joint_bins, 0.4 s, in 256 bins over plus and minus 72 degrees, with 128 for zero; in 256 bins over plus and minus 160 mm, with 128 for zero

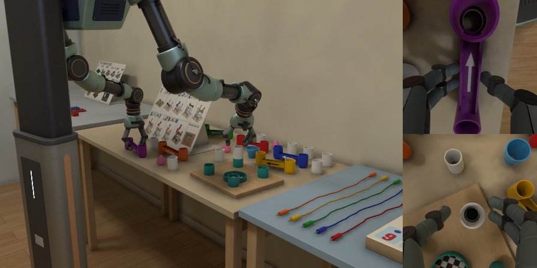R joints 8 17 69 44 -64 23, 519 -282 119, 31 38 -87, 79 -62 1, 52, tips 0 -35 145, 12 34 146, -12 34 146. L joints 9 -4 60 -4 -70 -17, 437 205 31, 0 0 -100, -95 32 0, 26, tips 0 22 145, 12 -21 146, -12 -21 146. Torso joints 886. Base. Camera -765 -1117 566, 76 60 -26, 62 -79 -1

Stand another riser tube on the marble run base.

127 103 136 88 141 177 116 128 128 128 128 128 128 128 128 128 128 128 127 128 128 128 18 128 123 126 128 130 127 128 130 127 128 128 128 128
